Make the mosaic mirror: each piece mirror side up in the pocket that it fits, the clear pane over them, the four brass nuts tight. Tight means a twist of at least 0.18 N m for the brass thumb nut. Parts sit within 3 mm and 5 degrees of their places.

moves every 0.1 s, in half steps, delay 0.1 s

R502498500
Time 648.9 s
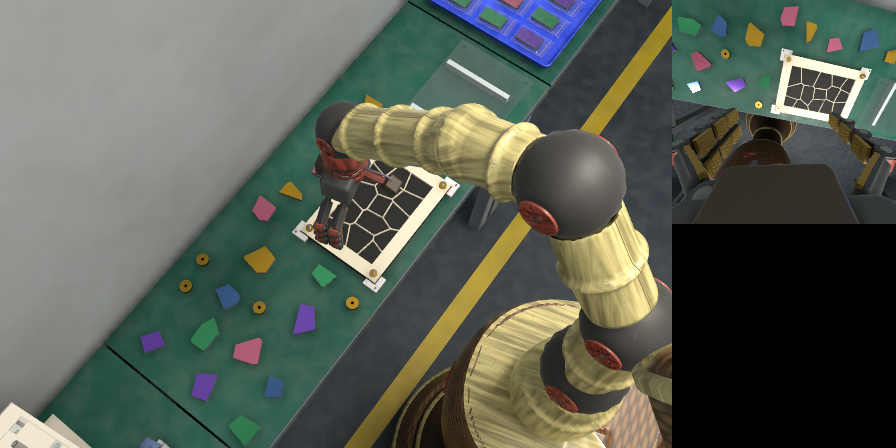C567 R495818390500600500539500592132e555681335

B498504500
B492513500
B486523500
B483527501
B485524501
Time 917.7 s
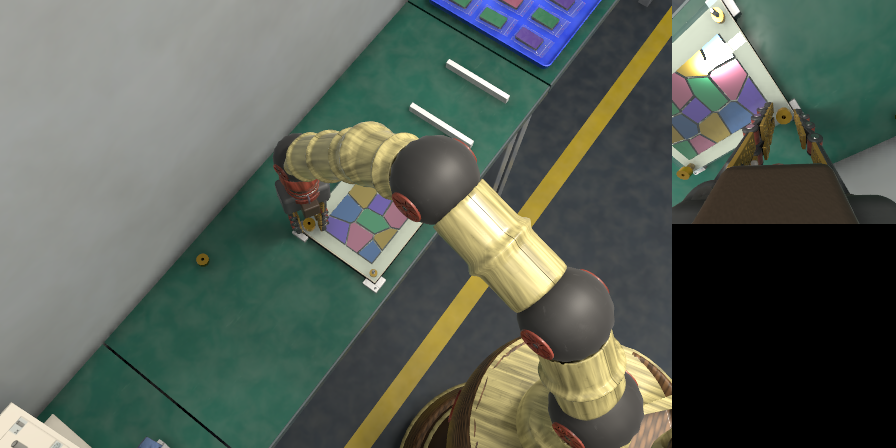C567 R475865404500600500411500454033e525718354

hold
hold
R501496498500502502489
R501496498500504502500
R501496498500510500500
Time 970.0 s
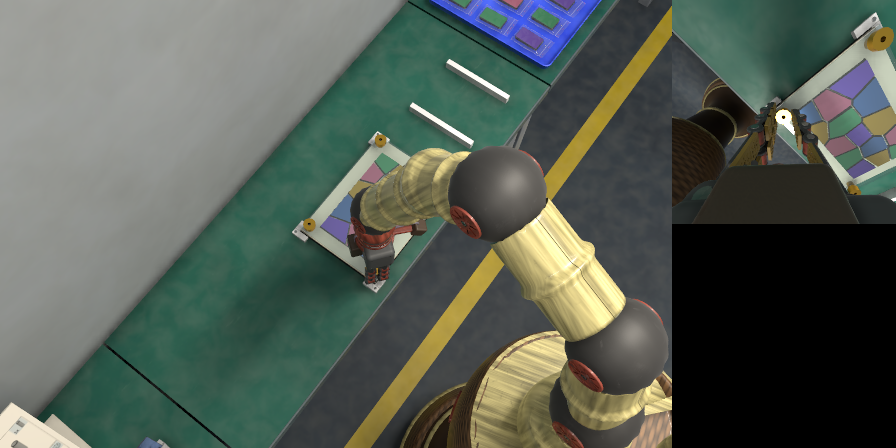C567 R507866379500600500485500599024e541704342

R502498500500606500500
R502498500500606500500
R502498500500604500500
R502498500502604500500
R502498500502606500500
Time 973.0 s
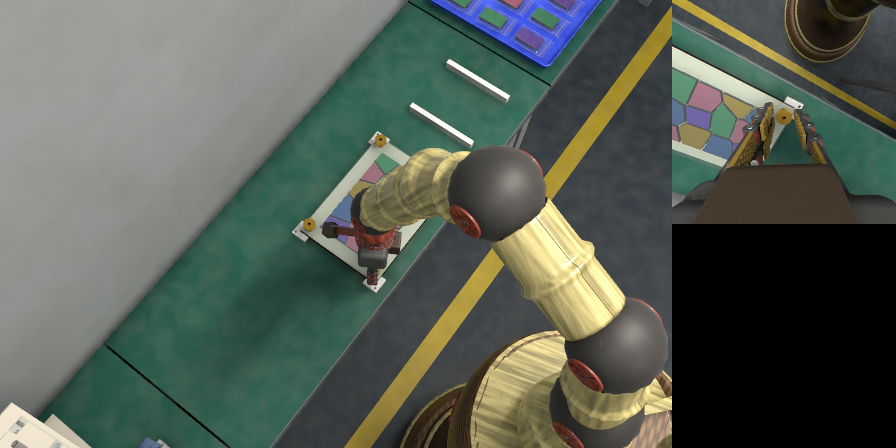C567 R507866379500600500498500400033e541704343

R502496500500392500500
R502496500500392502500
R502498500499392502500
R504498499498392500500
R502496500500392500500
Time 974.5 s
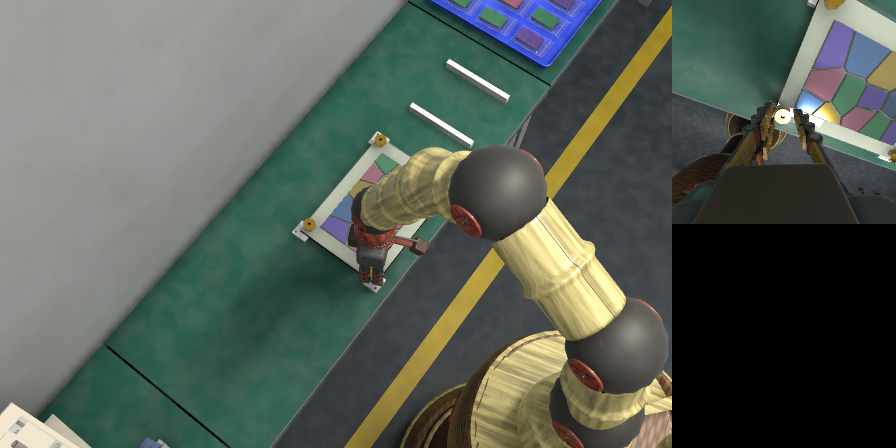C567 R507866379500600500512500599033e541704343

R500496498500390500500
R500496498500392500500
R501496498500392502500
R501498498500392502500
R501496498500392500500
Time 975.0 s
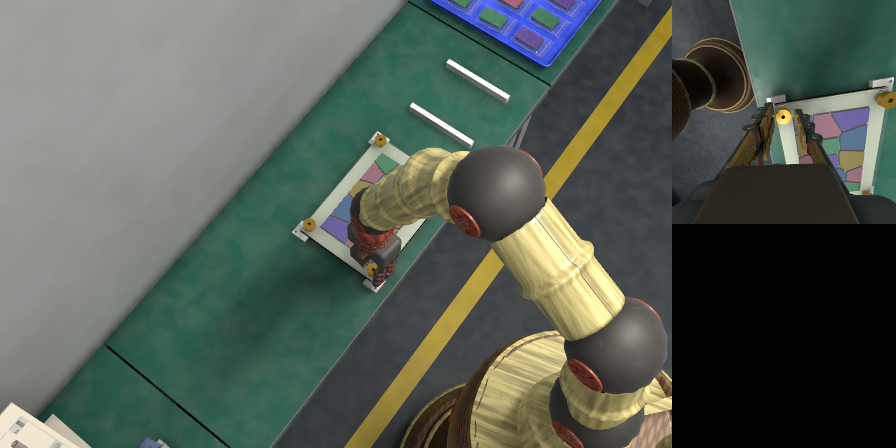C567 R507866379500600500429500570033e541704343

R501496498500392500500
R500496498500392500500
R501498498500392500500
R501498498498398500500
R501498498498436500500
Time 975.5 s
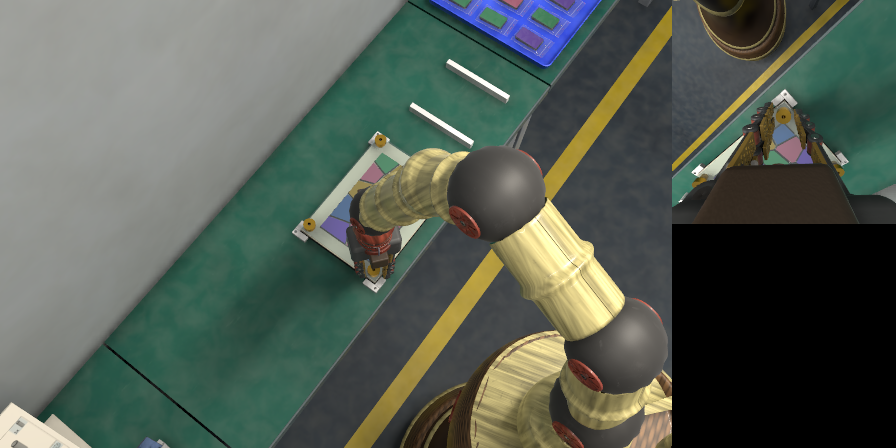C567 R507866379500600500405500467033e540704342

hold
R501496498
R501496498500500502500
hold
hold
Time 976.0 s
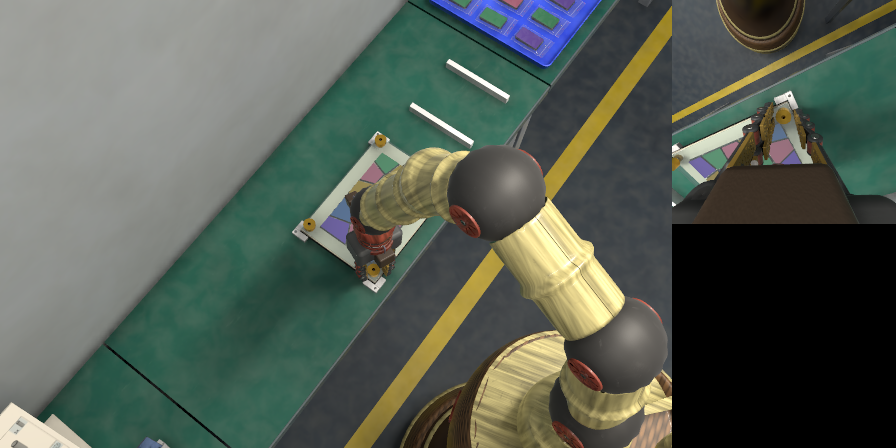C567 R507866379500600500413500450033e541704343

R502496500502502500489
R502496500502504500500
R501498498500510500500
R501498498500520500500
R501498498500540500500
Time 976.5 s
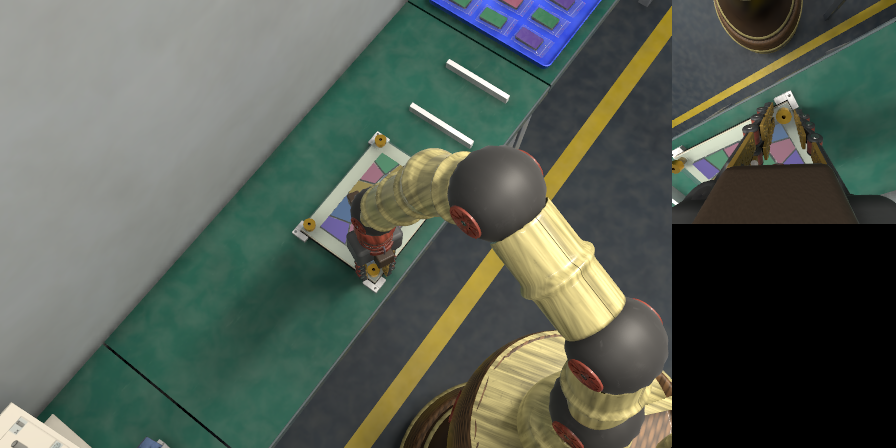C567 R507866379500600500411500454033e541704342

R500496498500562500500
R502496500500582500500
R500496500500598500496
R500496500500604500500
R500496500500606500500
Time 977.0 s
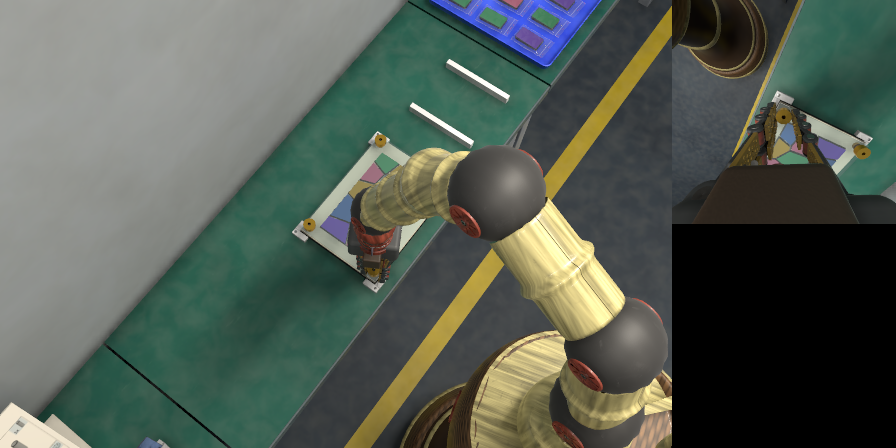C567 R507866379500600500403500524024e541704343

R500496500500606498500
R500496500500604498500
R502496500502604500500
R502496500502606500500
R502496500500606500500
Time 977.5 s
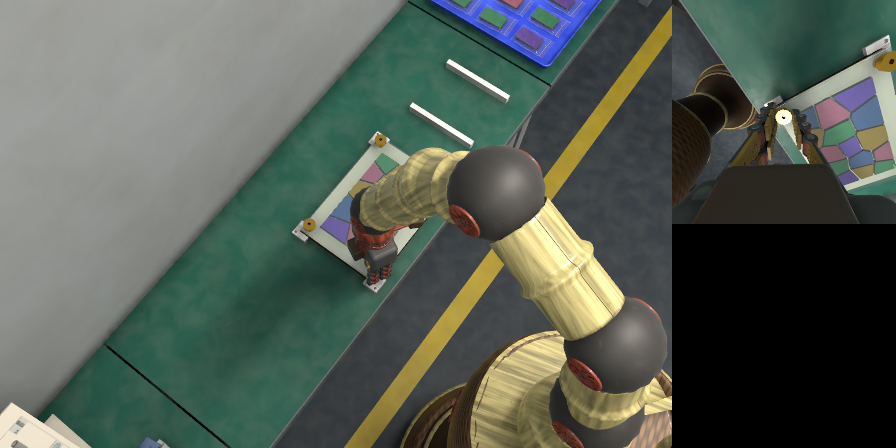C567 R507866379500600500457500590023e540704343

R502496500500606500500
R502496500502606500500
R502496500502606500500
R502496500502604500500
R502496500502604500500
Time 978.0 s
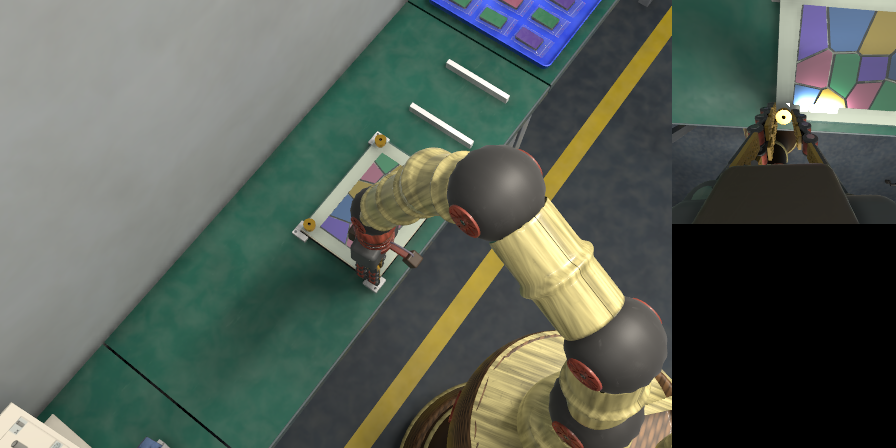C567 R507866379500600500560500580023e541704343

R502496500502606500500
R502496500502606500500
R502496500500606500500
R502496500500606500500
R502496500501604498500
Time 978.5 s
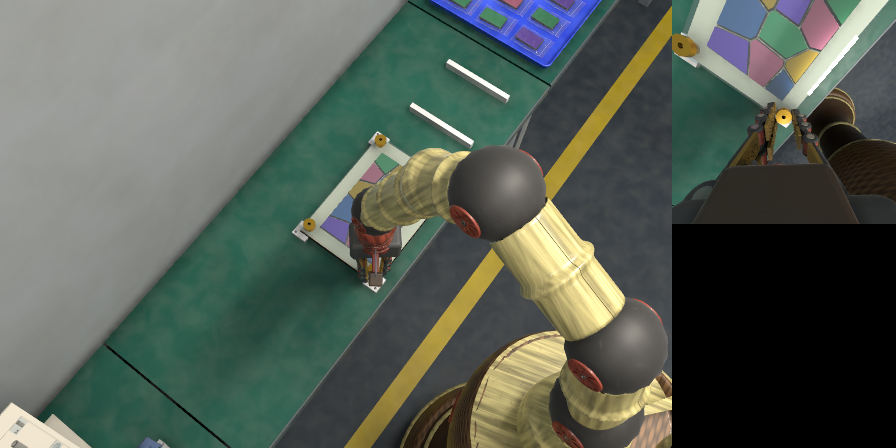C567 R507866379500600500600500504023e541704343

R502496500501604498500
R502496500500606500500
R502496500500606500500
R501496498502606500500
R501496498501606498500
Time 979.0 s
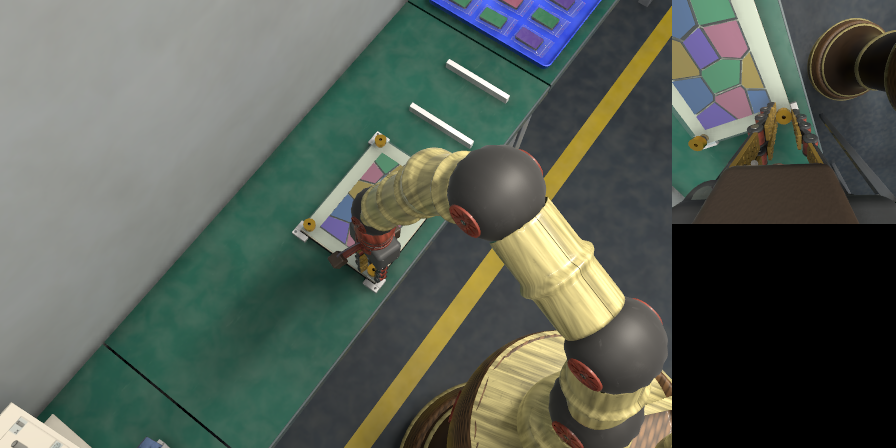C567 R507866379500600500550500414023e541704343

R501496498500604498500
R501496498500604500500
R501496498500606500500
R501496498500600500500
R501496498500562500500
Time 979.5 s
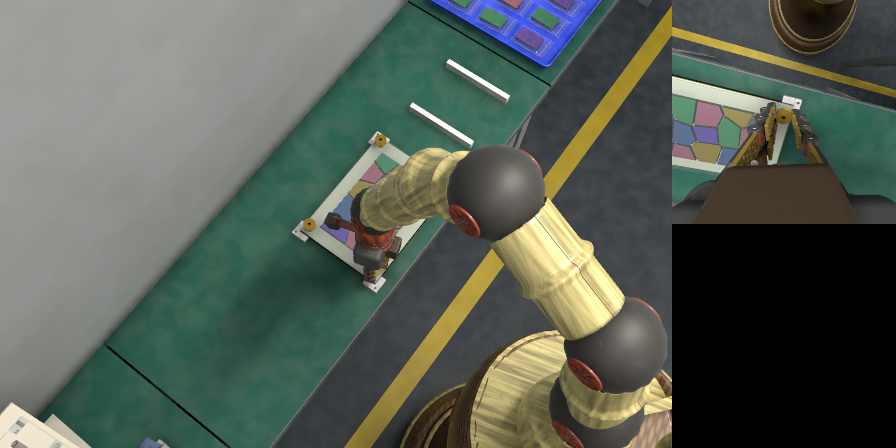C567 R507866379500600500456500410023e541704343

R501496498500522500500
hold
hold
R501496498500496500510
R501496498500490500500
R501496498500478500500
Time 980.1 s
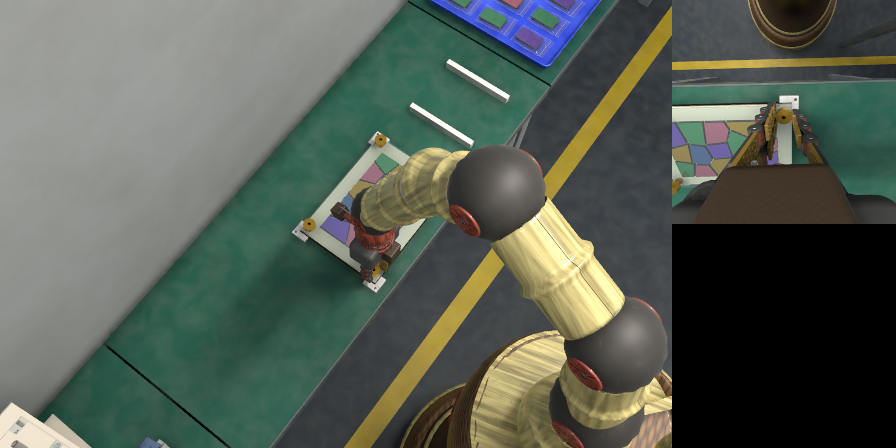C567 R507866379500600500441500419023e541704343

R501496498500464500500
R501496498500436500500
R501496498500410500500
R502496500500398500500
R502496500500396500500
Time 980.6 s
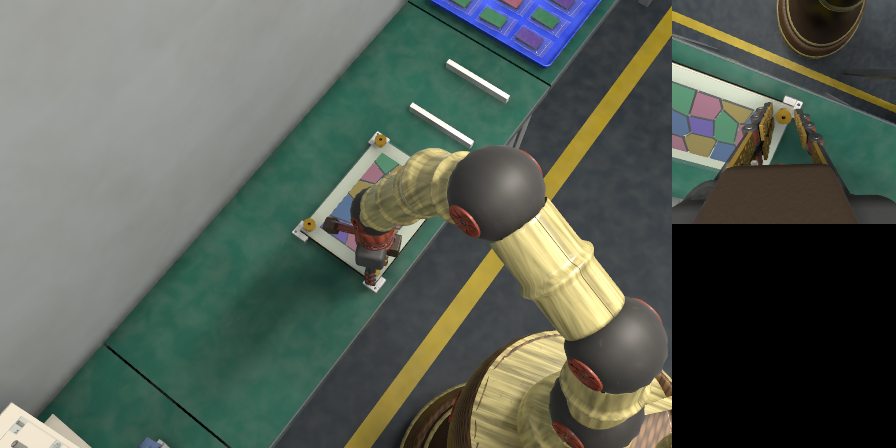C567 R507866379500600500485500401034e541704343

R502496500500398502500
R501498498500398502500
R503498497500396500500
R503498497500396500500
R502496500498396500500
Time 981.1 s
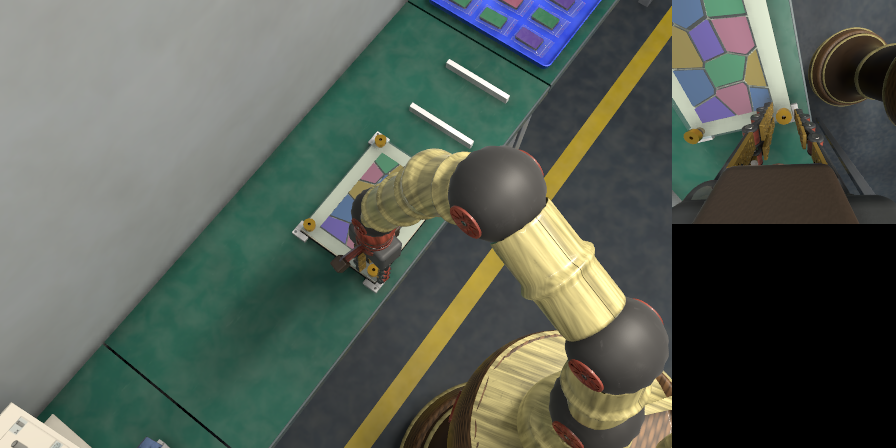C567 R507866379500600501566501425034e541704342

R502496500498396500500
R500496500500398500500
R502498500500398500500
R502498500500396500500
R502498500500396500500
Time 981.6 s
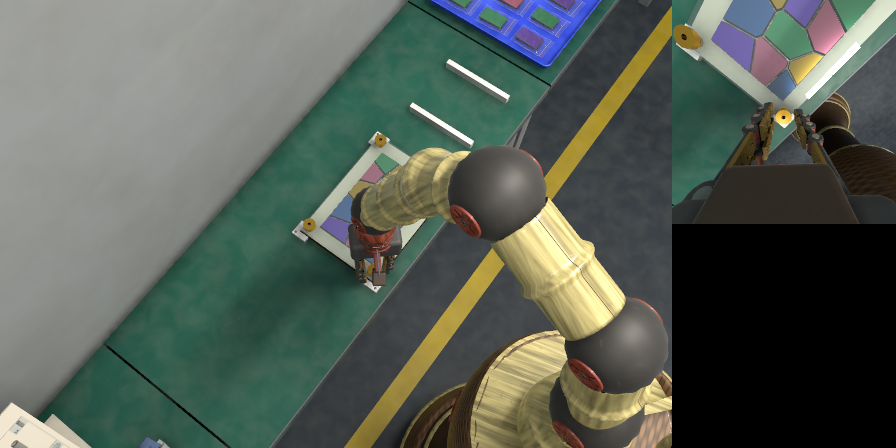C567 R507866379500600500598500521034e541704343

R500496500500396502500
R500496500500396502500
R500496498500398500500
R501496498500398500500
R500498498500396500500
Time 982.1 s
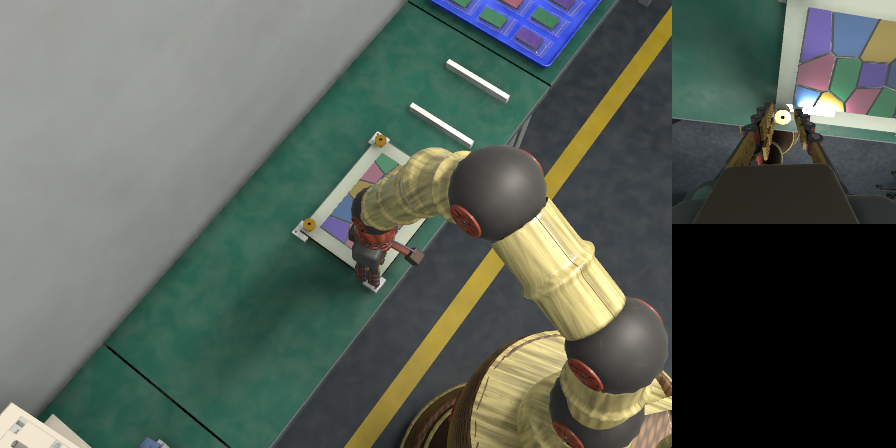C567 R507866379500600500538500593034e541704343

R500498500500396500500
R500496498500396500500
R501496498500404502500
R501496498500440502500
R501498498500478500500
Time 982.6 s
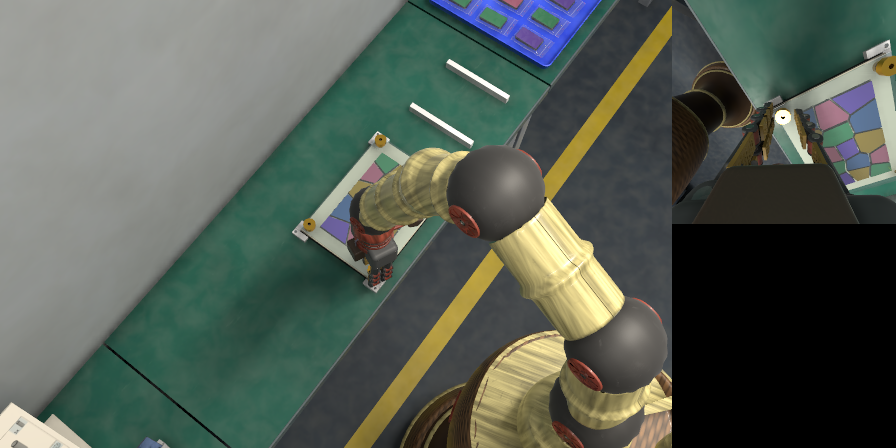C567 R507866379500600500454500589034e541704343

hold
hold
R502496500500504500483
R502496500500506500500
R502496500500510500500
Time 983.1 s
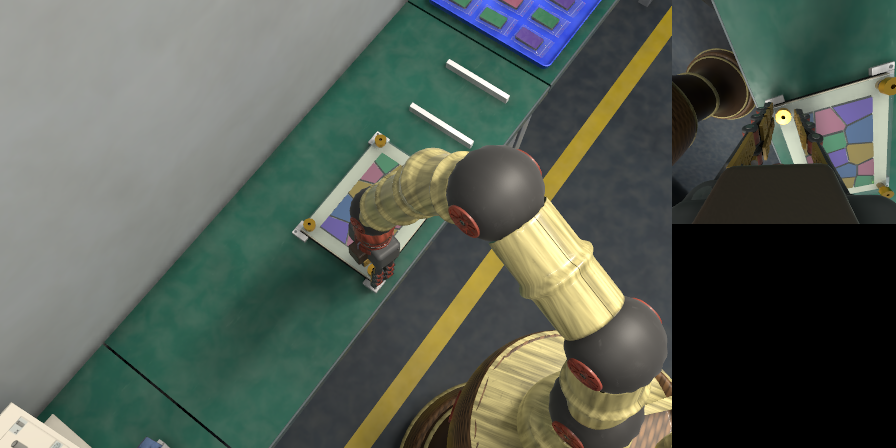C567 R507866379500600500439500579034e540704343

R501498498500518500500
R501498498500540500500
R501498498500562500500
R502496500502584500500
R500496500502602500500
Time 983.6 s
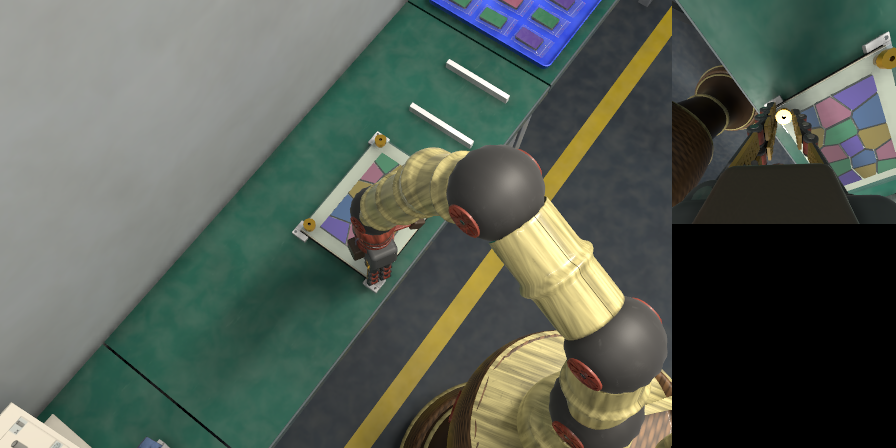C567 R507866379500600500465500594024e540704343

R500496500500610500500
R502496500500610500500
R502496500502610500490
R502496500502610500500
R502496500502610500500
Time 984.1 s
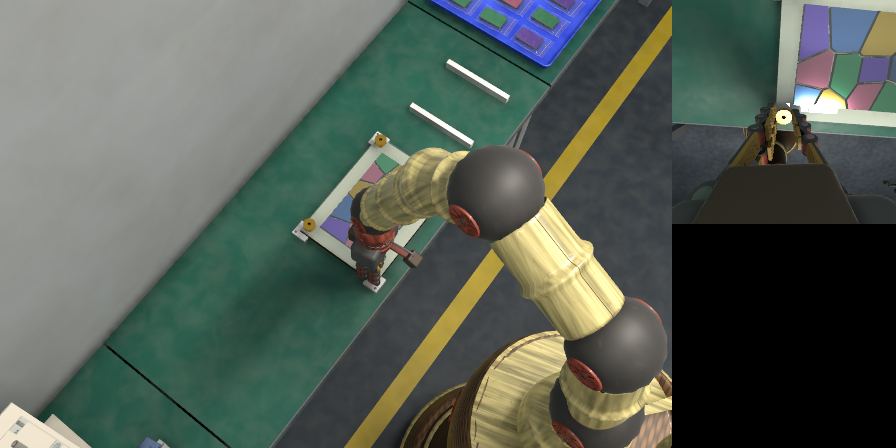C567 R507866379500600500551500586023e541704343

R502496500502610500500
R502496500502610500500
R502496500502610500500
R502496500501610498500
R502496500500608500500
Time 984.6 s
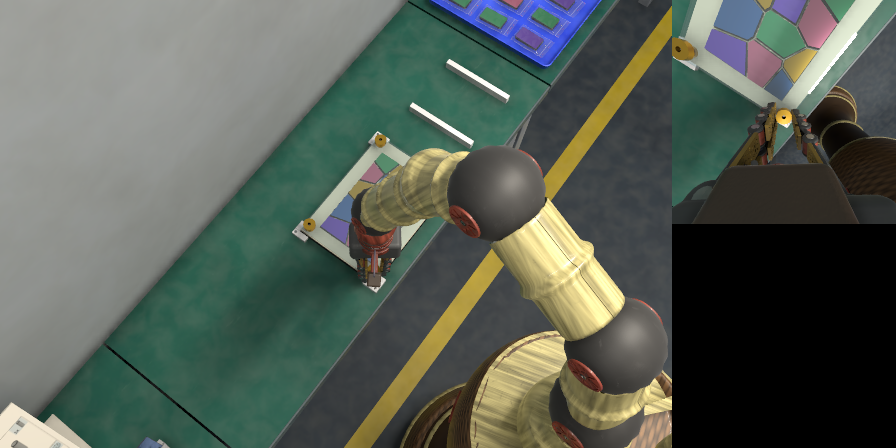C567 R507866379500600500600500490023e541704343

R502496500500592500500
R502496500502574500500
R504496499501556498500
R504496499500542500500
R502496500500524500500
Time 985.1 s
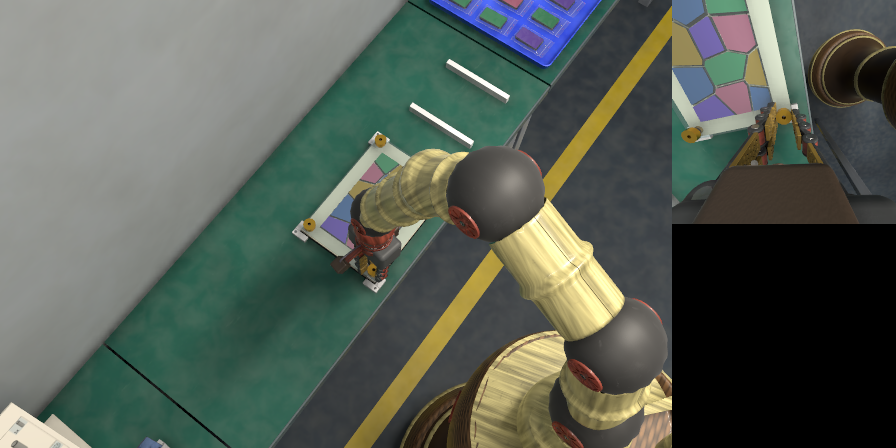C567 R507867379500600500565500424023e540705343

R502494500500510500500
hold
hold
R502494500500502500515
hold
hold
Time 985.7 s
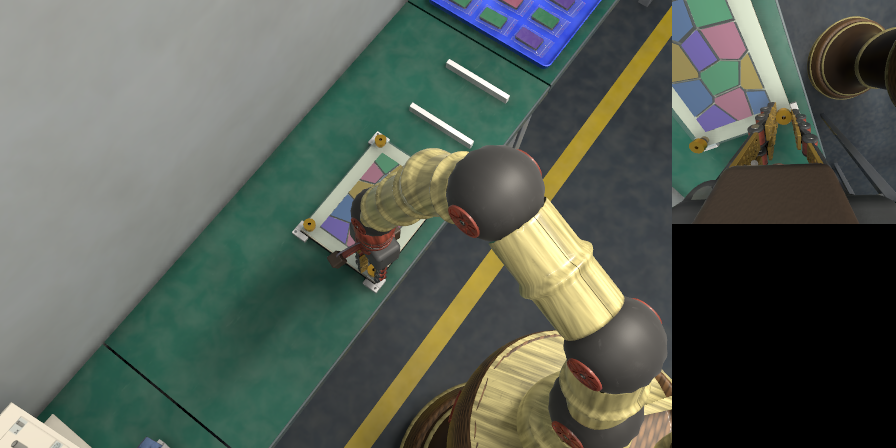C567 R507867379500600500557500418023e541705343

hold
hold
hold
R501496498
R501484498
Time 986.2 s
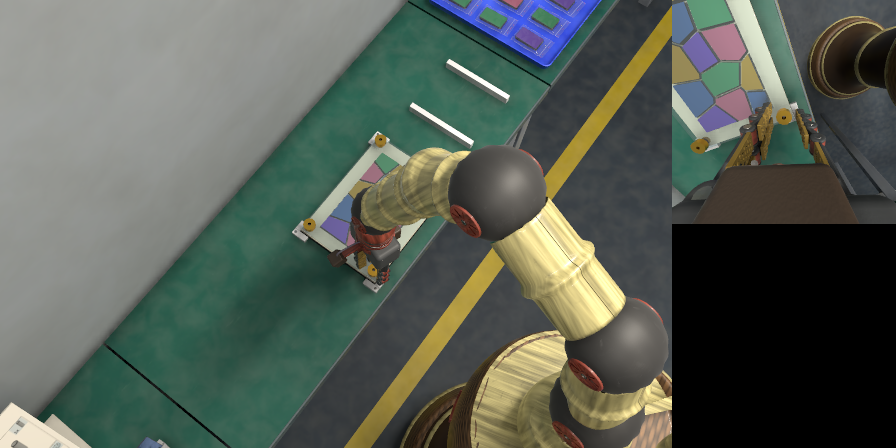C567 R507866379500600500556500417038e541704343

R503466495
R508436490
R516412482
R528402471
R538406460
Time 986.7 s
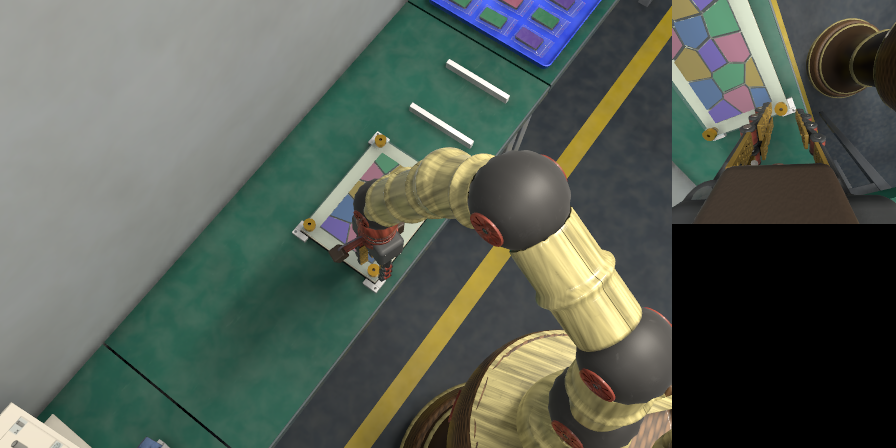C567 R508857378500600500556500417038e547696335

R536418460
R529436466
R519458477
R513474487
R507486494
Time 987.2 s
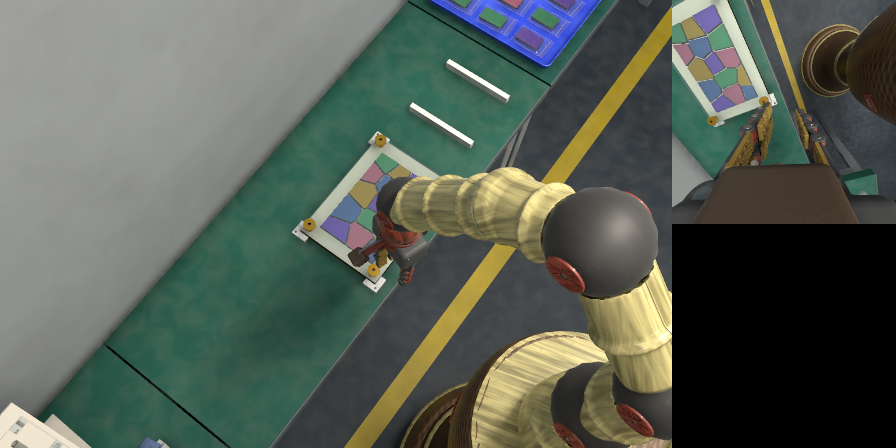C567 R517835368499600501556501417038e562684320

hold
hold
hold
hold
hold
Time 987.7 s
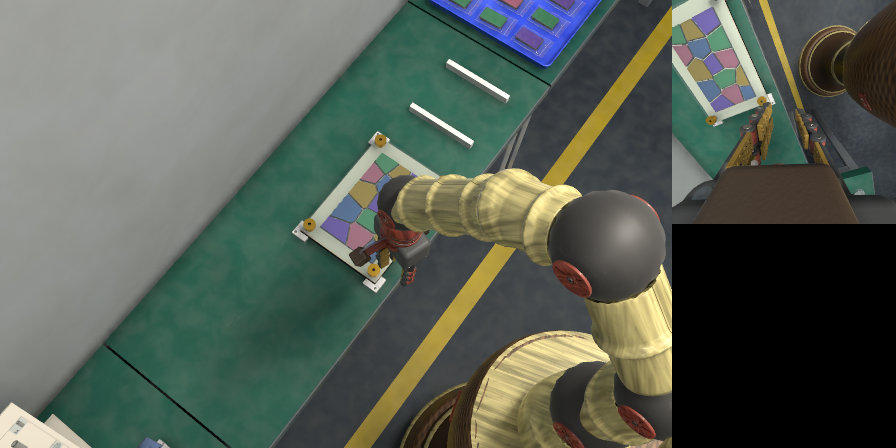C567 R517834368500600500556500417038e563684319

hold
hold
hold
hold
hold
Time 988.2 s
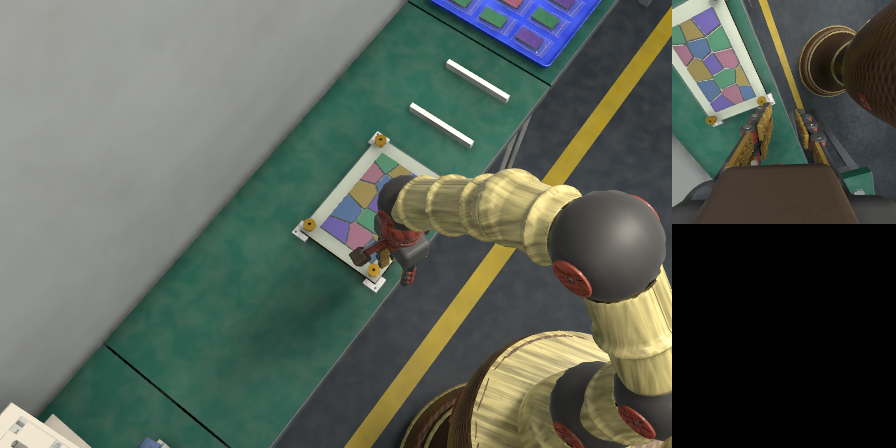C567 R517834368500600500556500417038e563684319

hold
hold
hold
hold
hold
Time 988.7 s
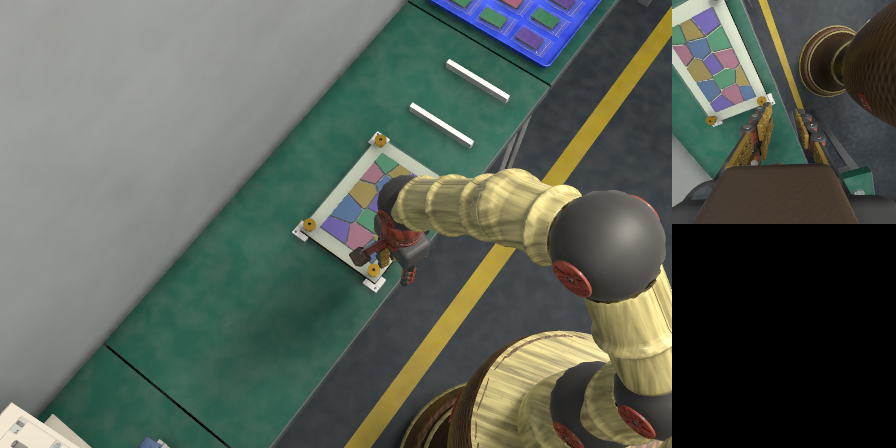C567 R517834368500600500556500417038e563684319

done
